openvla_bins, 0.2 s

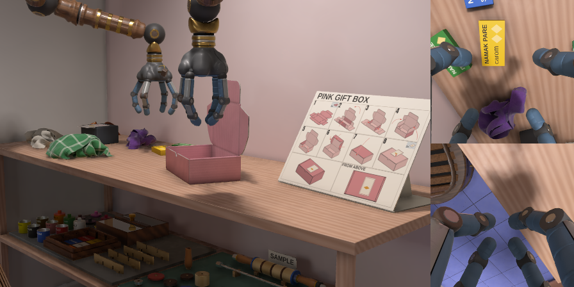R -31 -65 1505, -1 99 15, 82 9 -56, 32, tips 0 -26 179, 25 0 179, 0 26 178, -26 0 178. L -230 -129 2232, -1 99 15, -34 13 -93, 111, tips 0 66 179, 65 0 179, 0 -65 179, -66 0 179. Base. Camera 373, 0 -99 -15

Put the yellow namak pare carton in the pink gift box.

128 128 128 128 128 128 41 128 128 128 128 128 128 128 128 128 128 128 128 128 128 128 128 128 128 146 128 128 128 128 128 128 128 128 128 128 128 128 129 130 120
